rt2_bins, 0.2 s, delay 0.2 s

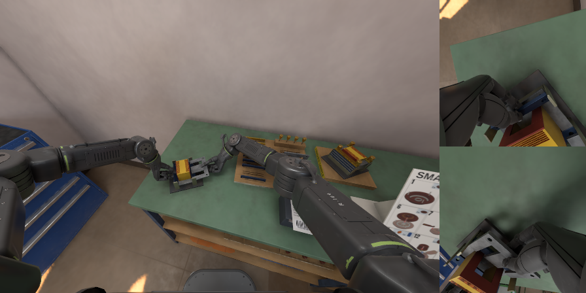R 544 78 900, -35 93 -7, -3 -8 -100, 0, tips 14 32 105, 22 44 105, 6 46 105, -9 36 47, -18 35 42. L 510 210 900, 18 -74 -64, 31 -58 75, 0, tips 12 -32 105, 21 -44 106, 5 -47 105, -8 -36 47, -18 -35 43. Base. Head 0 46. Camera 136 2 1462, 69 0 -72, 0 -100 0

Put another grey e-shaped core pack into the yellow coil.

0 127 131 128 128 128 128 255 128 128 128 128 128 128 128 128 128 128 128 128 128 128 128 128 128 128 128 128 128 255 128 128 128 128 128 128 128 128 128 128 128 128 128 128 128 128 128 128 128 128
